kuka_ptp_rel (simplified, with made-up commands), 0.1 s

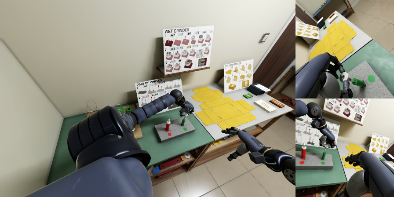R joints 61 21 -74 94 -118 44 -158, 523 110 279, -8 35 -93, 62 75 23, 96, tips 15 -12 123, 21 106 124, 4 106 125, -13 107 122, -28 104 102. L joints 17 37 -4 86 45 -65 -12, 571 393 155, 0 0 -100, -98 21 0, 11, tips 18 -29 106, 18 -64 108, 6 -45 65, -10 -42 57, -22 -41 52. Torso joints 832. Base. Head 61 42. Camera 92 73 770, 36 65 -67, 88 -48 0

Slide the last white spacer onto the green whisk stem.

R: PTP_REL {A1 0.00, A2 0.00, A3 0.00, A4 -0.13, A5 0.15, A6 -0.05, A7 -0.16}
L: PTP_REL {A1 0.11, A2 -0.06, A3 0.05, A4 -0.21, A5 0.24, A6 -0.02, A7 -0.14}
L: GRIP(0.0)
